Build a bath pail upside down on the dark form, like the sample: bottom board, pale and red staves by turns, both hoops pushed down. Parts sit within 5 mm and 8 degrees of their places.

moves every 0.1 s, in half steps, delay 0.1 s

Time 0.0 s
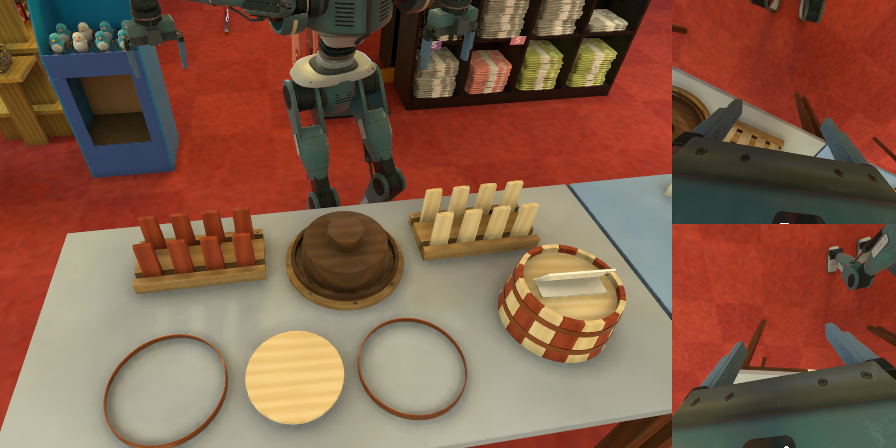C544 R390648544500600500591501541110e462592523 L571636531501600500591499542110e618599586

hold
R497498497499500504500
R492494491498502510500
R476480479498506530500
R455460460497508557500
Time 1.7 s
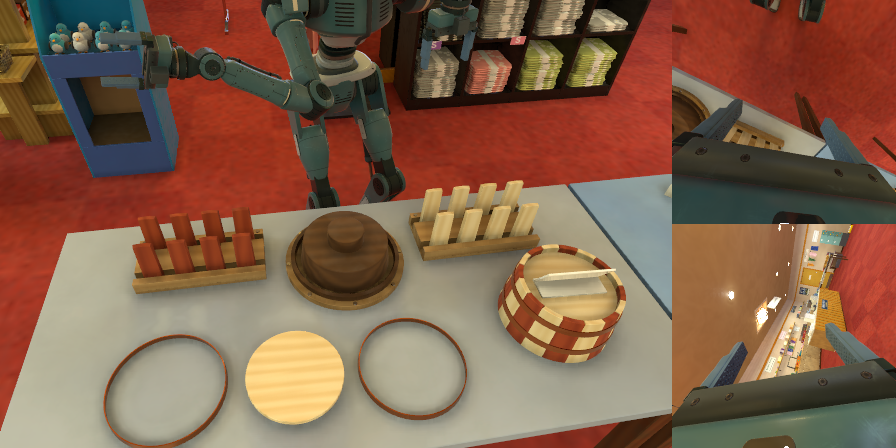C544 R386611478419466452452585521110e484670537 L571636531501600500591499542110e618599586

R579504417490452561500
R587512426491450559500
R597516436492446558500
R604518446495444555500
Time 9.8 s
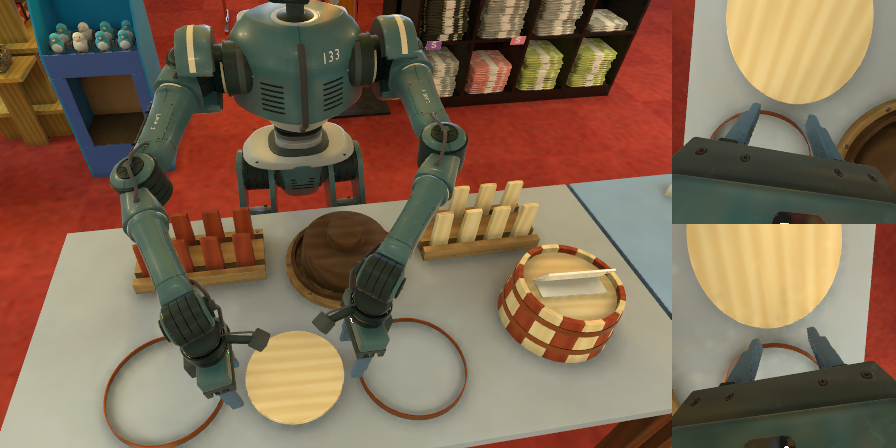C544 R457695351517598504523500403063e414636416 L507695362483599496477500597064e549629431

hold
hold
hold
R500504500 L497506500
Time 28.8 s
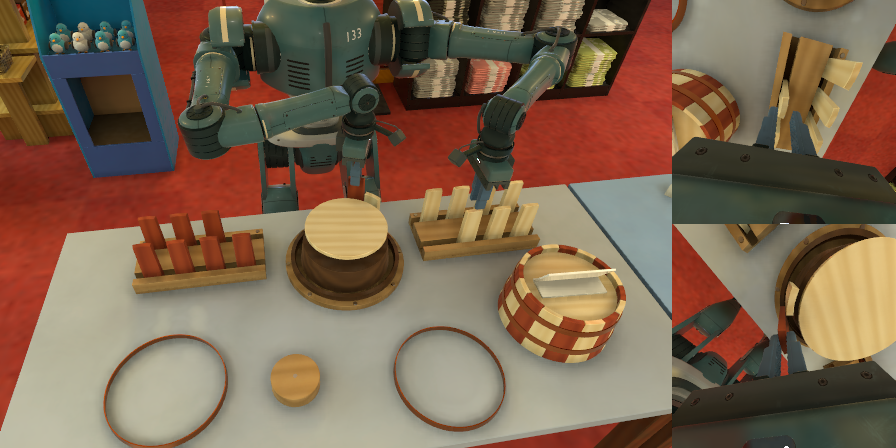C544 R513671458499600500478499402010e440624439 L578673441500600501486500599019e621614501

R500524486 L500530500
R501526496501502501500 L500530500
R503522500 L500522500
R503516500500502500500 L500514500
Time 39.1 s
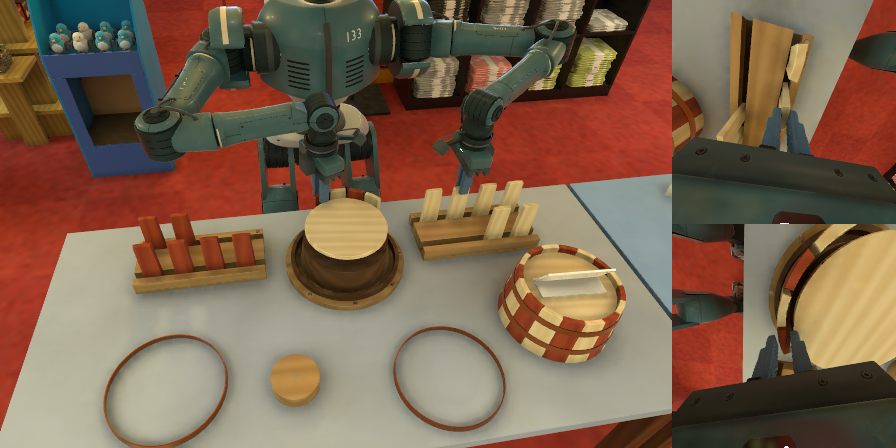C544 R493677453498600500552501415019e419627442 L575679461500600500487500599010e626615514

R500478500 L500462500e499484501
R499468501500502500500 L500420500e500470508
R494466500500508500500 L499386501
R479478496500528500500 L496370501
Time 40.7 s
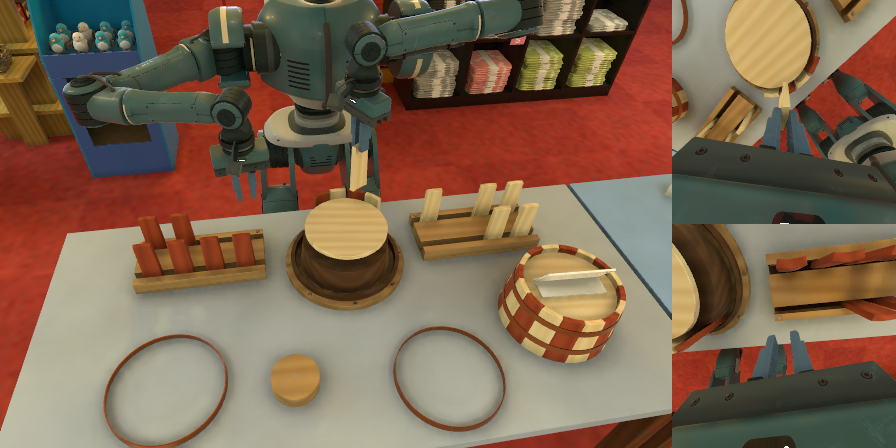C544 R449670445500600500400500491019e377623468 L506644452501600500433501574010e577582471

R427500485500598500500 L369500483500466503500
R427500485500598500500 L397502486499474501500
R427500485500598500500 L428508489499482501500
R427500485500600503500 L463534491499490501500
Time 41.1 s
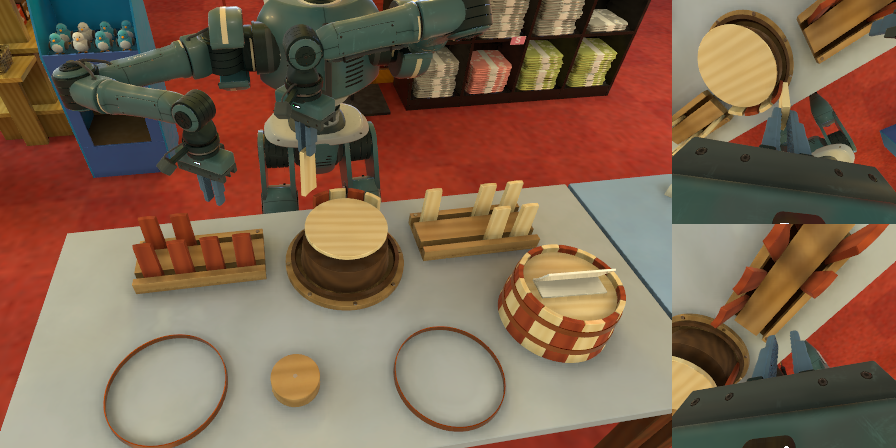C544 R433670442501600500421501561019e368622482 L484645449501600500419501559010e555580467

R429502485500598503500 L487564496
R436502487500588500500 L500594497
R445502490500574500500 L501606499
R463502494500548500500 L500586500
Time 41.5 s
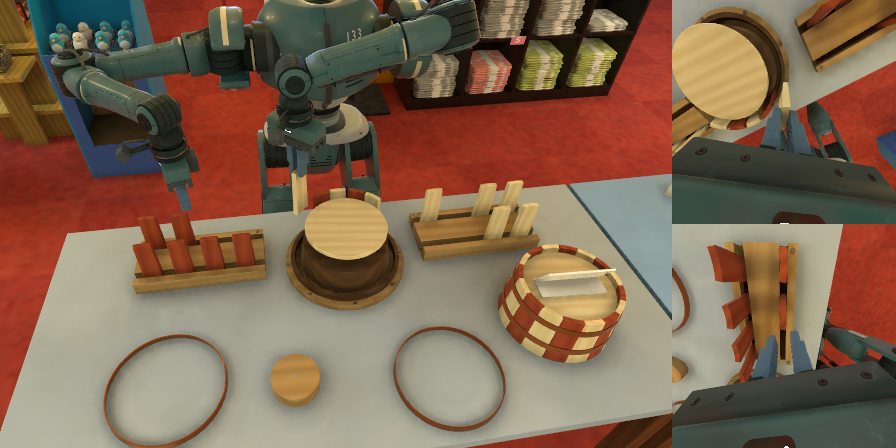C544 R419670439500600500475500597019e364621492 L482663449501600500419500558010e552588462

R482502496500524500500 L500554500
R493500499 L500524500
R497500500500502503500
R500500500
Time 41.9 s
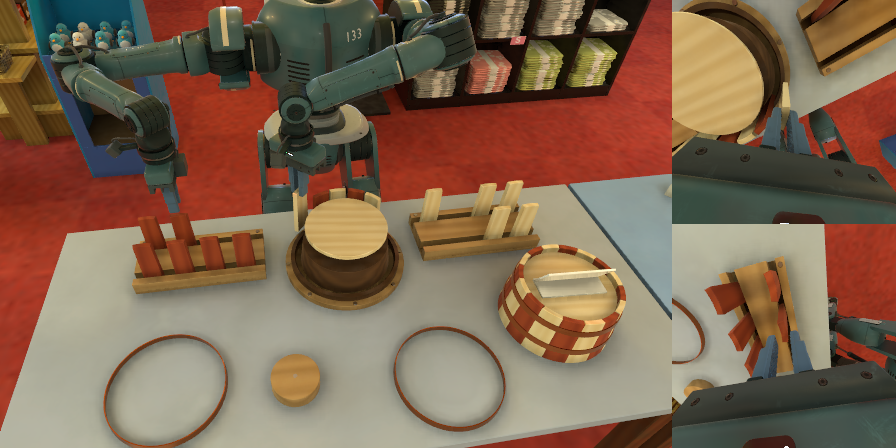C544 R416671439500600500486500599019e363621493 L482670449500600500419500558010e551592461

R503500500500500500500
L501500499
R500502500 L507504496
R501506499 L513508490
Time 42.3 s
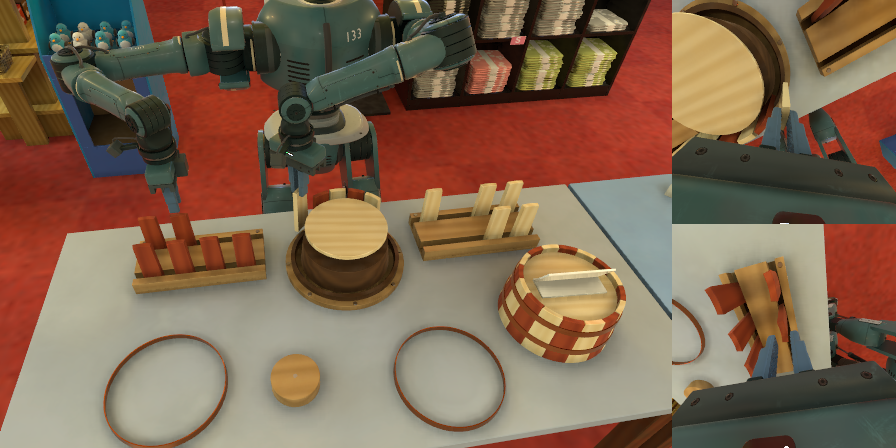C544 R416671439500600499486501599019e363621493 L483671448500600500419500558010e552592461

R503514500 L517512486501502499500
R503524500 L519514485
R500530500 L513520493500502500500
R500532500 L504526499
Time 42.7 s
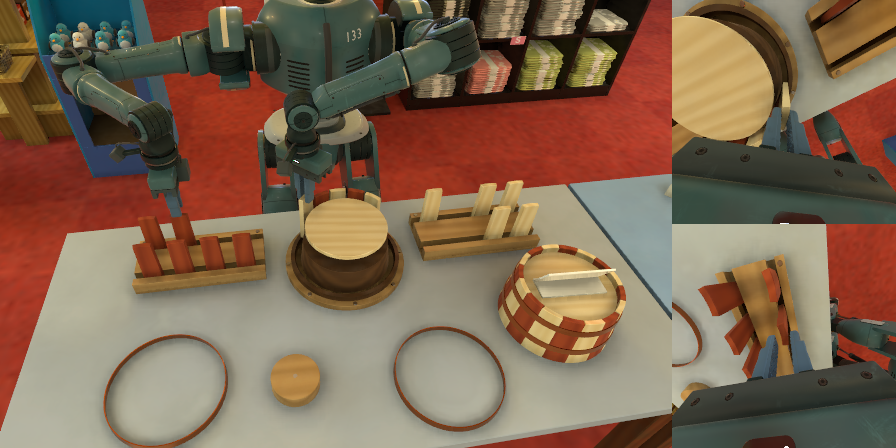C544 R417675439500600500486500599019e363622493 L486674446501600500419500559010e554594460

R500524500 L501524501500502500500
R500514500 L500516500500502500500
L500508503
hold
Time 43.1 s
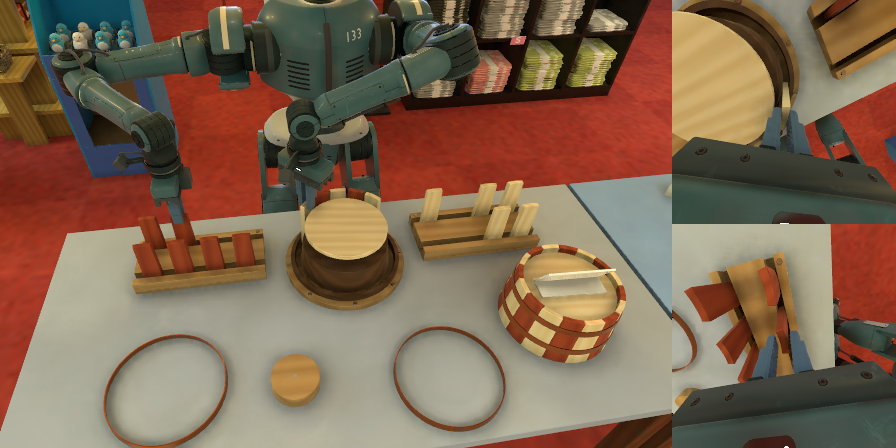C544 R417679439500600500486500599019e363623493 L486678446501600500420500560010e554596459

hold
hold
R500500500499498501481 L500500500501500499510
L500500500501500499509
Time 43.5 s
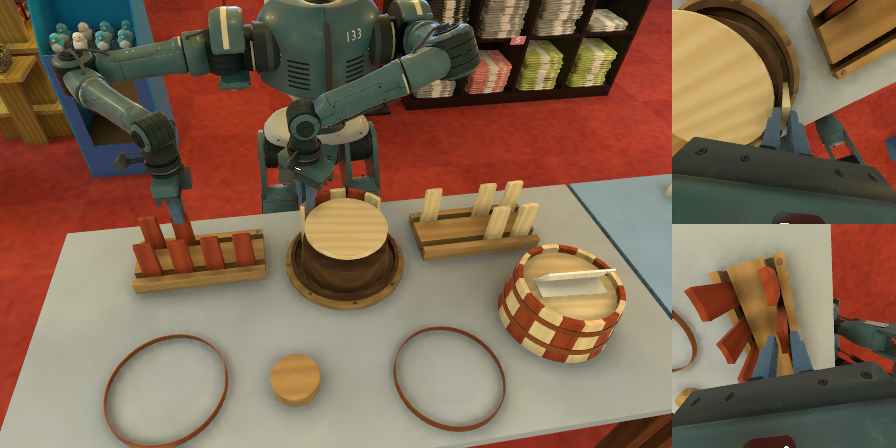C544 R417679439500600499486501599018e363623493 L486678446501600500420501560015e554596459

R500500500500500500500
hold
hold
hold
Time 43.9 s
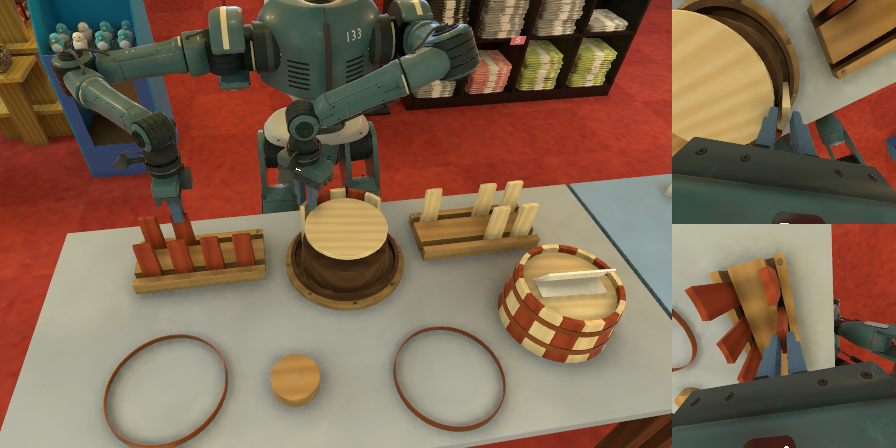C544 R417679439500600499486501599010e363623493 L486678446501600501420501560019e554596459

hold
hold
R500482500 L500488500
R501460499 L501476499
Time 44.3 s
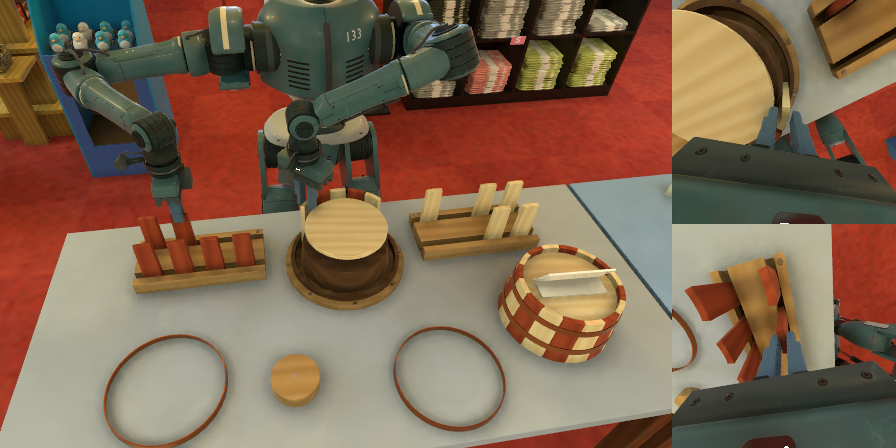C544 R417678439500600499486501599010e363622493 L486677446501600501420501560019e554595460

R506430500500498500500 L506466500499502501500
R514412500501492501500e506484480 L513464502499504501500e510490504
R544424499503474500500e517484455 L541476507500514500500e542480512
R581452496501454499500e532488430 L576492512500524500500e571482518
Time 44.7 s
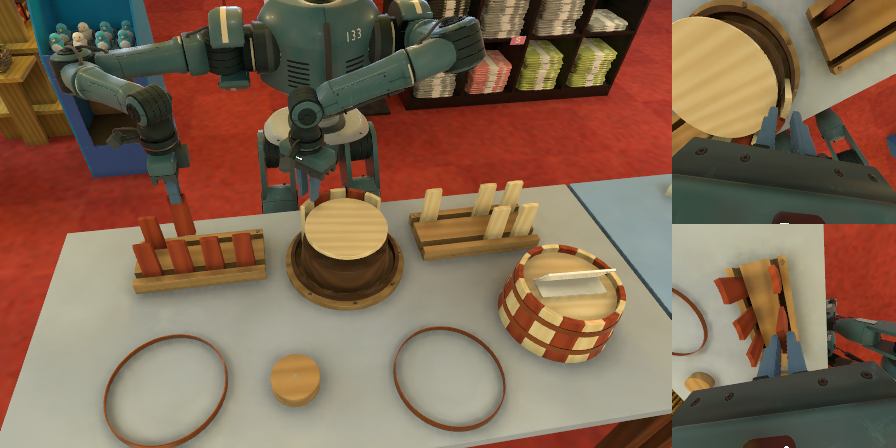C544 R421661439500600499477500597010e365620488 L490670447501600500423501564019e559592461

R617478497500434500500 L613500515500534500500e606492528
R644494498500418500500 L636500521500542500500e631500542
R657502497501410499500 L647500524500544500500e638506558
R654508497501412499500 L650500524500546500500e638514575
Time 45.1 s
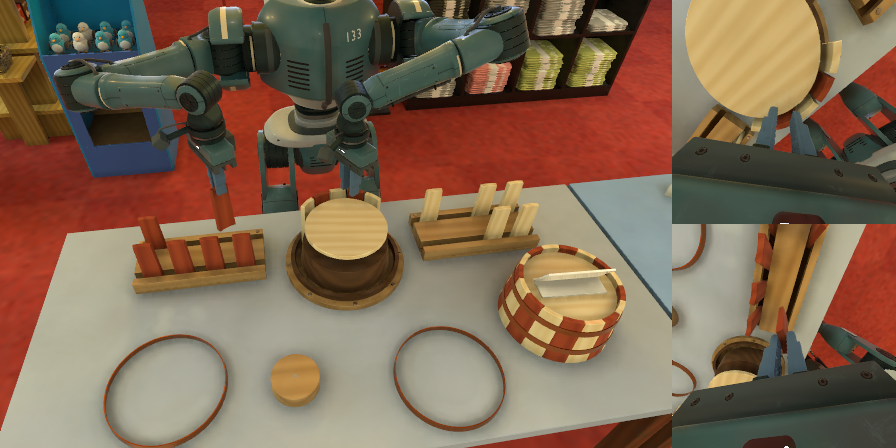C544 R450659438499600500428499569010e381618464 L517670451500600500445501583019e585591470

R639528498500420497500 L650502524500546500500e635522592
R617546500500432497500 L647504524500546500500e621530603
R578550499500454497500 L634506522501542499500e598530603
R540540498499478499500 L612506519501534499500
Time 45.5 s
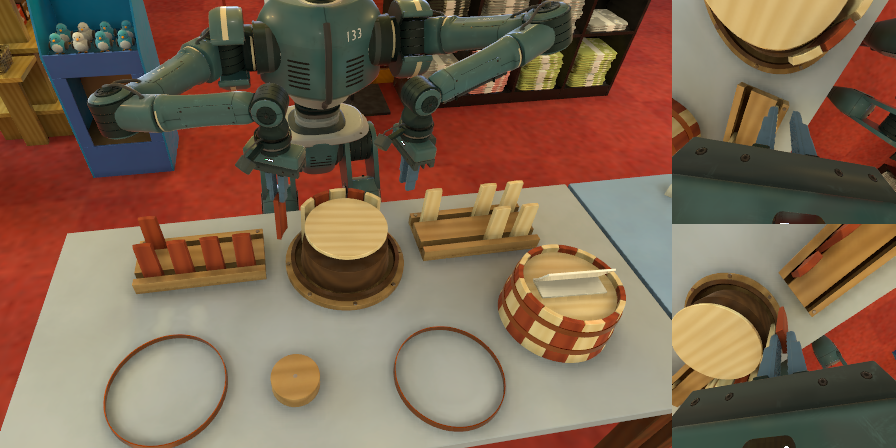C544 R475666438500600501403499526010e401621448 L548671456499600500475500597019e612597491

R513522499499492499500 L573506512501522499500
L538504505501512499500
R499502499 L514502500
L506500500
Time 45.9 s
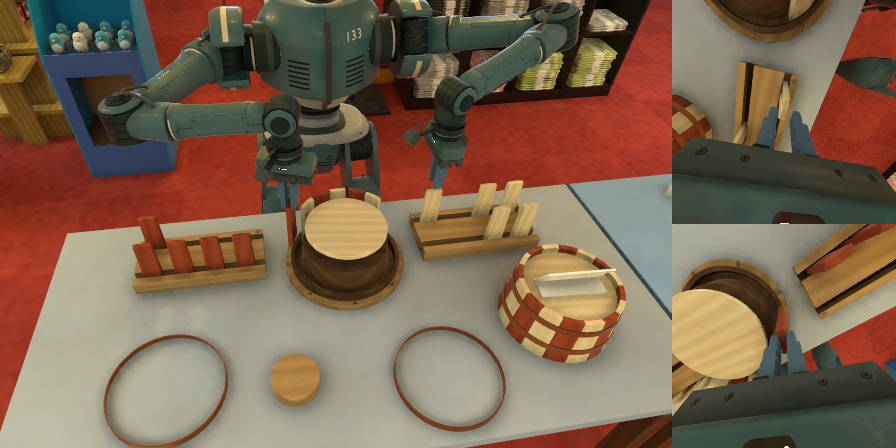C544 R477669438500600500402500522010e402623448 L558672458499600500487500599019e618601500

L503500500499500499500
hold
hold
R507504499 L499502499
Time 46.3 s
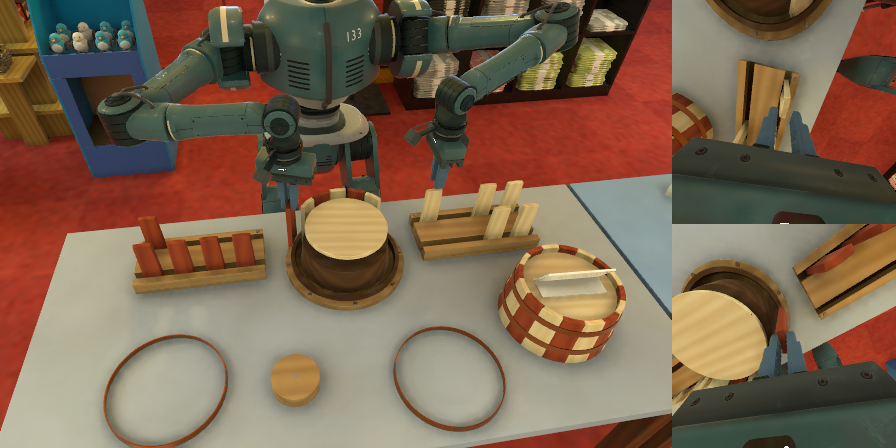C544 R477669437500600500402500522010e402623448 L559672458500600500487500599019e618601500

R514508500500502500500 L499504501
R520512500499504501500 L499514501503500500500
R521514499 L500524503
R514520500500502500500 L500530500
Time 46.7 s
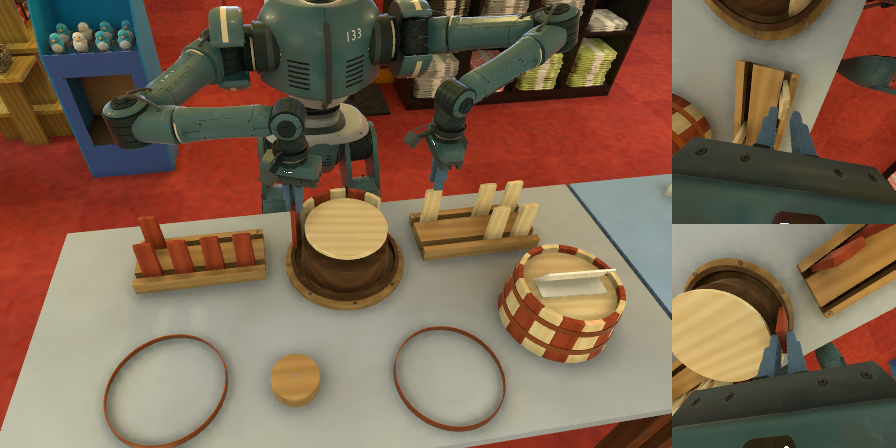C544 R481672437500600499403500524010e406624446 L559675458500600501487499599019e618602499

R504526501500502500500 L500530500
R499524501500502500500 L500522500
R499516501500502500500 L500512500
hold
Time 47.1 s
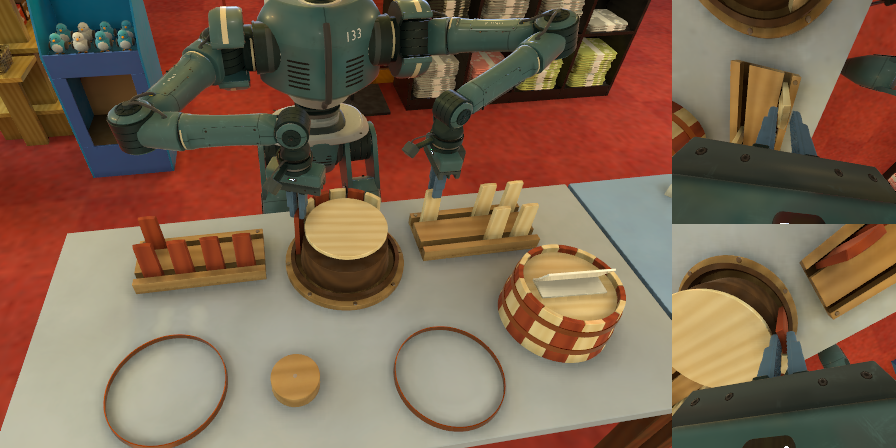C544 R481676437500600499403500525010e406626446 L559679458500600501487499599019e618604498

L500502500
R500500500
R500500500500500500510 L500500500500500500481
R500500500500500500509
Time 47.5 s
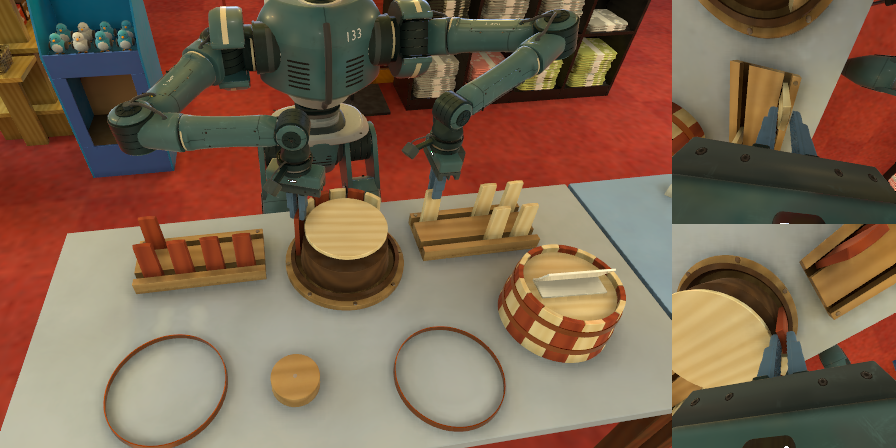C544 R481677437500600499403500526015e406626446 L559680458500600501487499599018e618604498

hold
hold
hold
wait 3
R500490500 L500484500
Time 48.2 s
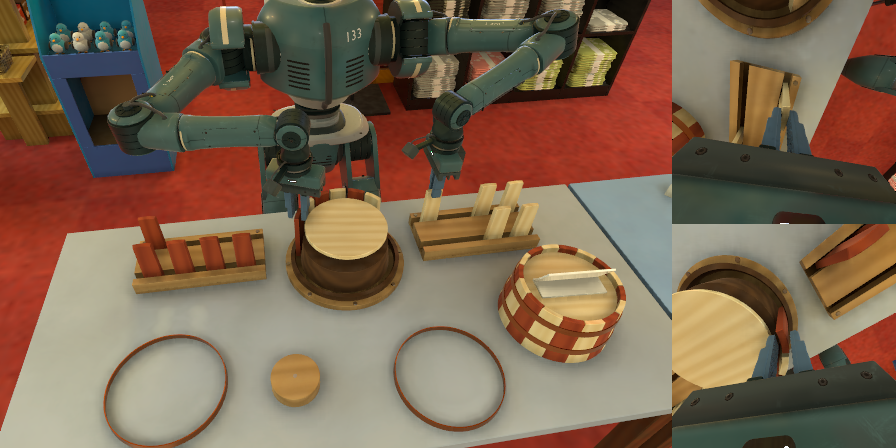C544 R481677437500600499403500526019e406626446 L559680458500600501487499599010e618604498

R500480500 L500462500
R497470500500502500500 L496422499500498500500e497466514
R489468497500506500500 L487386496500494500500e490450513
R463478488500520500500 L462368487500480500500e472436491
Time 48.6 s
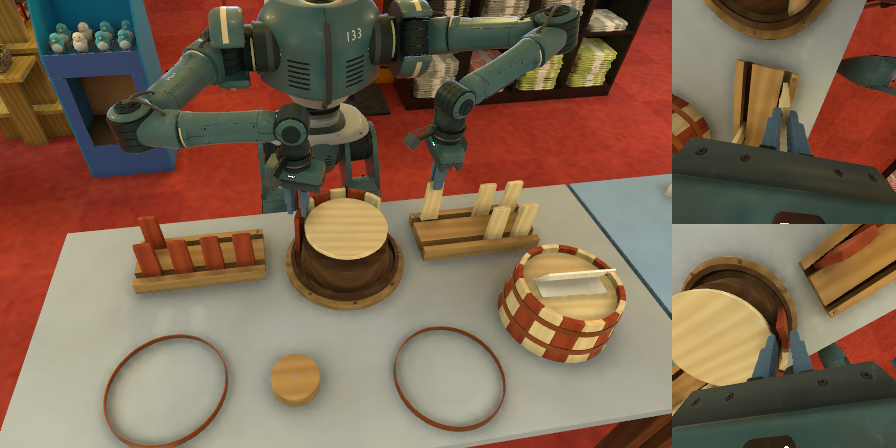C544 R481672437500600499404500527019e405624446 L558668458500600501485499599010e617597501

R437494481500536500500 L435376477500464500500e451430464
R405500472500550500500 L404414462501448499500e427428437
R384500465500562500500 L384454454500436500500e403436421
R376500462500568500500 L375482449500430500500e392448421
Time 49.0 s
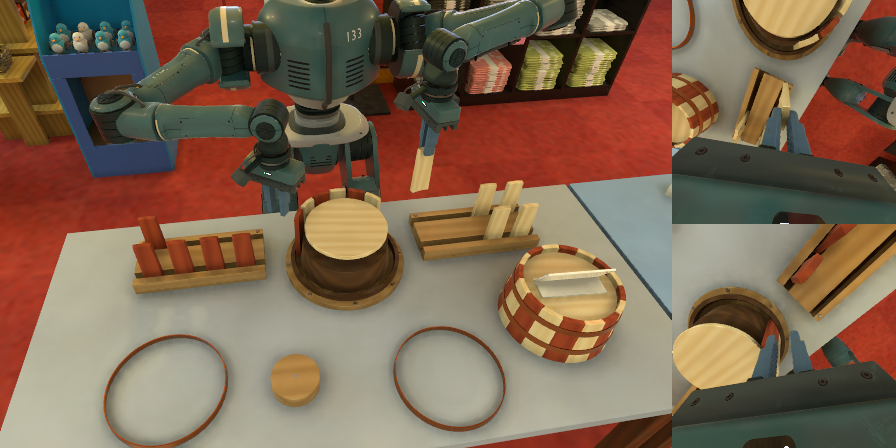C544 R465670433500600499416500554019e390623455 L542645452500600501456499590010e602582489

R374502464501568501500 L372496449499430501500e385460425
R374502464501568501500 L372504449499428501500e379470434
R376502462500568500500 L373504448499428501500e375480444
R389502467500560500500 L375504447499428501500e370490454
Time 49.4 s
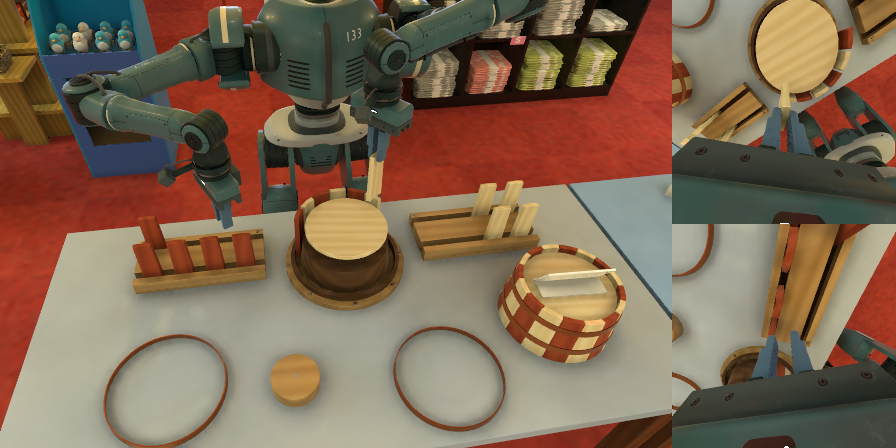C544 R437670425500600500454500589019e375623471 L515644441500600500417500555010e576575475

R405502472500550500500 L375504447499430501500e367498462
R439502481499534501500 L379504451500432500500
R469502491499518501500 L386504452500434500500
R490500496 L410504462499448501500
